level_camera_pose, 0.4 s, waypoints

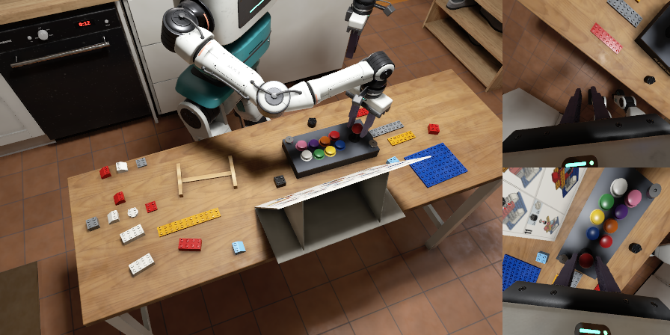R 338 950 786, 0 100 0, -65 0 76, 43. L 350 893 1090, 0 100 0, -42 0 -91, 24. Base. Camera 1046, -1 83 55, 100 1 0
R585738447500600500435500576043 L587723523500600500458500409024 B500500500

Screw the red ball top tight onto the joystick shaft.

R585738446500600500421500561041 L587723523501600500457500410024
